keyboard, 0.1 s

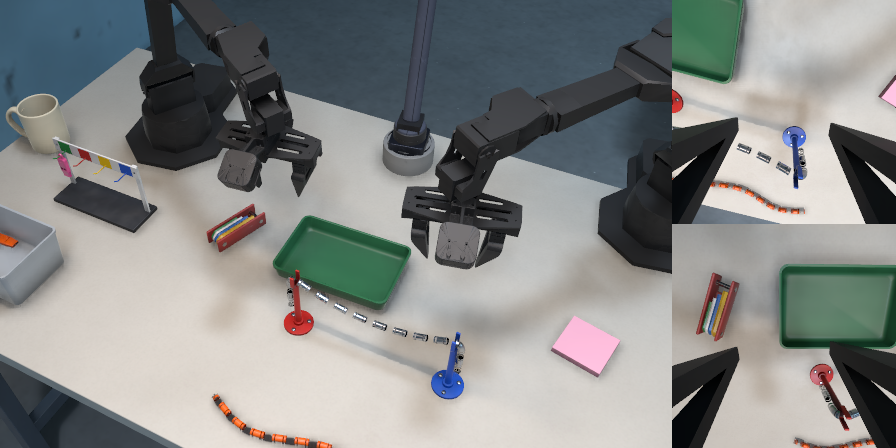R -100 719 783, 5 100 7, 93 -2 -36, 66. L 151 717 634, -2 100 2, 97 3 -23, 66. Camera 1694, -1 72 70, 100 1 0

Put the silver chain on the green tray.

R> a14 r3 w6 L> a6 r1 s2 q3 j1
